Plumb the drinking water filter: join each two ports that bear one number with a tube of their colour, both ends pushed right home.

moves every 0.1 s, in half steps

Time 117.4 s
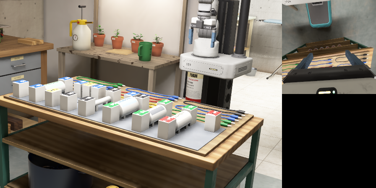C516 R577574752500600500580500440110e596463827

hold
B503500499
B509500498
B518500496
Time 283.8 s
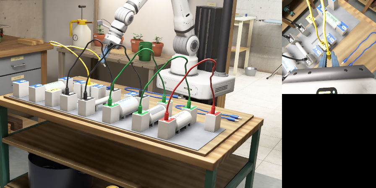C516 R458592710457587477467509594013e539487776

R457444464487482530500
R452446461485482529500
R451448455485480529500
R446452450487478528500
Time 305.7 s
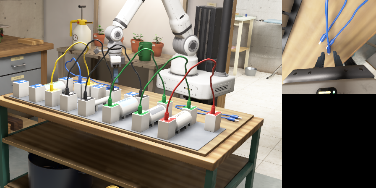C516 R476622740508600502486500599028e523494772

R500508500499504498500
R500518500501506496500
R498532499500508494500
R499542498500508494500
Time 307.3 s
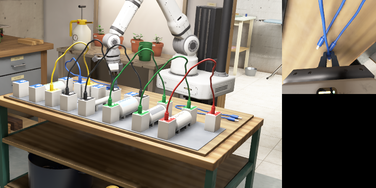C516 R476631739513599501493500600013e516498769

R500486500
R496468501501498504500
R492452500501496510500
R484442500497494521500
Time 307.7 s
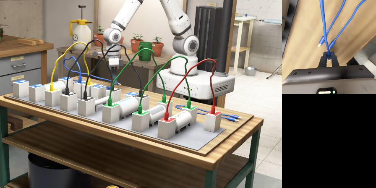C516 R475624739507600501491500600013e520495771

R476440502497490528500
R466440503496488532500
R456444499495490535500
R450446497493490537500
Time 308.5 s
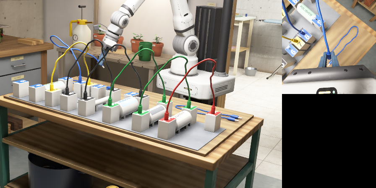C516 R453600737459591488475502597013e536486782

R424450479488488534500
R418454472490486534500
R416458464488482532500
R414464456487480528500
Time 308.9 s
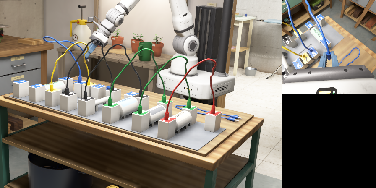C516 R436591730442577475463503593013e534487782

R413468451486478526500
R412474442486476526500
R415482437486474524500
R421490434487470520500
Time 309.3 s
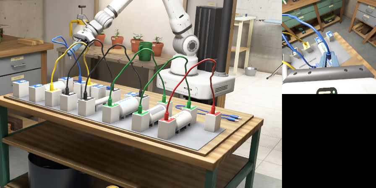C516 R418587717436563456447504584013e523492778

R428496430488468516500
R433504427487468514500
R437510424487468512500
R443516424488466511500
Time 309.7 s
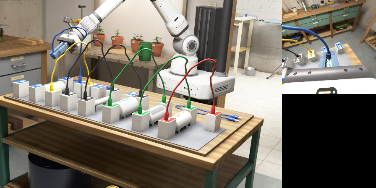C516 R405588701443553437428505569013e509502772

R451522424490464511500
R457528424492464508500
R460532426494464508500
R465540431494466508500
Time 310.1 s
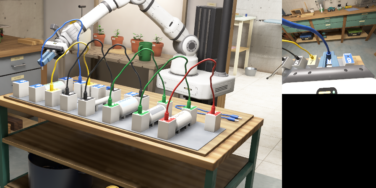C516 R396594685460546421412503547013e494518766

R474546439496466507500
R482550455499472504500
R491548473501482502500
R497532488
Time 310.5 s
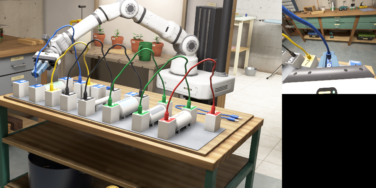C516 R393605677473545415405501531013e484534762

R499516496500496500500
R499506498500498500500
R500502500
hold
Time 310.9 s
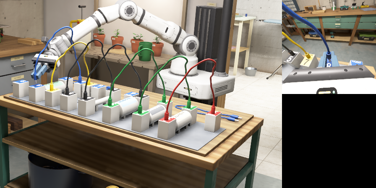C516 R393606676474545414405501530013e483537761

hold
hold
hold
R499506498496500501500
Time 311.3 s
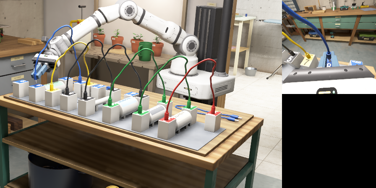C516 R393606676474544414405501530013e483537761

R498510494493500504500
R499512496
R499508498
R502508499
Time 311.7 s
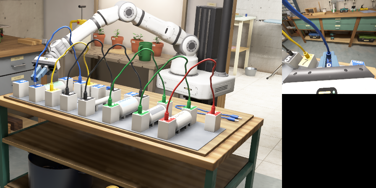C516 R393608675473541413405500530013e483539761

R500512500
R500518500
R500522500
R502528499502500499500
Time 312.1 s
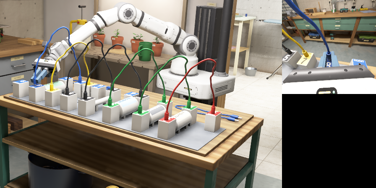C516 R393611675473540413405500530013e482540760

R502540499507500496500
R502546499509500496500
R502554499513500495500
R502556499
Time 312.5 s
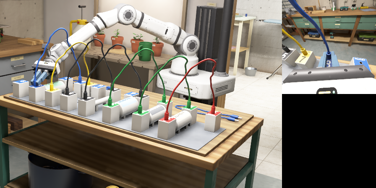C516 R393613675473542414405500530014e481542760

R502544501
R502522499503500497500
R502500499498500499500
R502496499498500499500
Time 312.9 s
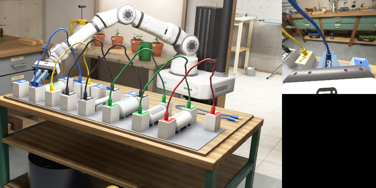C516 R393613675473541413405500530013e481541760

R502494499
hold
hold
hold
R502494499498500501515
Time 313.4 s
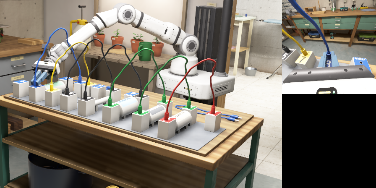C516 R393613675473542413405501530013e482541760

hold
hold
hold
hold
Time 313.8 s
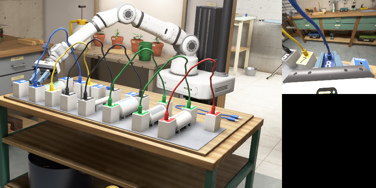C516 R393613675473541413405501530028e482541760

hold
R501500504
R502496508
R507490519
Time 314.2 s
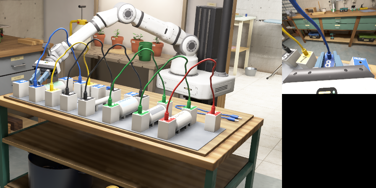C516 R393612676473541413405501530028e482540761

R517482541501500498500
R528476561503502495500
R545472571504504491500
R561476573505506486500
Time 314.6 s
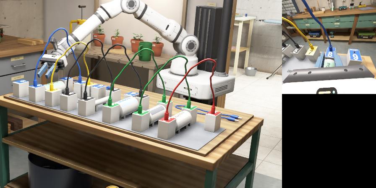C516 R400607689472544414406505533028e486529767

R572484568506508484500
R572490560506512484500
R560496548507518486500
R547498537509526487500
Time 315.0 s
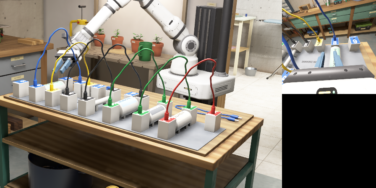C516 R414605701468550420411513544028e495513773

R537500530509532487500
R530500527510534489500
R527504526510534489500
R527504526512532489500
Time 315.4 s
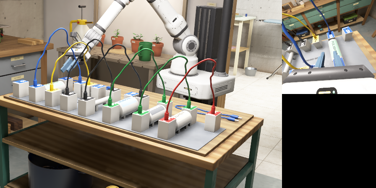C516 R420605707454559433426515565028e505504773

R530504527511532487500
R530504527511534487500
R532506529513534486500
R534506528512532484500
